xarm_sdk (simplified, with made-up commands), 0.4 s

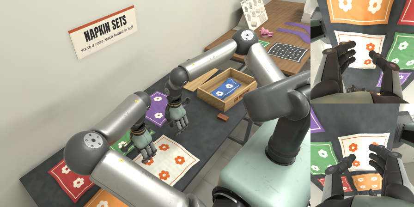R 503 -98 164, 0 -1 -100, -100 0 0, 33, tips 0 -26 145, 23 24 147, 0 24 147, -23 24 147. L 503 110 163, 0 0 -100, 100 2 0, 32, tips 0 26 145, 23 -24 147, 0 -24 147, -23 -24 146. Base. Camera -4 435 934, 59 -49 -64, -69 -72 -9
right.set_servo_cartesian([502.9, -97.8, 163.9, -179.8, -0.4, -89.7])
right.set_gripper_position(219)
right.move_thumb(0.0, -25.8, 144.9)
right.move_index(23.0, 24.2, 146.8)
right.move_middle(0.0, 24.5, 146.7)
right.move_ring(-23.0, 24.1, 146.9)
left.set_servo_cartesian([502.8, 109.8, 163.5, 180.0, 0.2, 90.9])
left.set_gripper_position(219)
left.move_thumb(0.0, 25.7, 145.1)
left.move_index(23.0, -24.2, 146.6)
left.move_middle(0.0, -24.4, 146.6)
left.move_ring(-23.0, -24.4, 146.2)
base.move(0.0, 0.0, 0.0)

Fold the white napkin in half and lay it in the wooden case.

right.set_servo_cartesian([499.6, -101.3, 114.8, -179.9, -0.3, -89.7])
right.set_gripper_position(256)
right.move_thumb(0.0, -28.1, 144.9)
right.move_index(23.0, 26.4, 146.8)
right.move_middle(0.0, 26.7, 146.7)
right.move_ring(-23.0, 26.3, 146.9)
left.set_servo_cartesian([495.3, 107.0, 114.1, 180.0, 0.3, 90.9])
left.set_gripper_position(254)
left.move_thumb(0.0, 28.2, 145.0)
left.move_index(23.0, -26.5, 146.5)
left.move_middle(0.0, -26.6, 146.6)
left.move_ring(-23.0, -26.6, 146.2)
base.move(0.0, -0.2, 0.0)
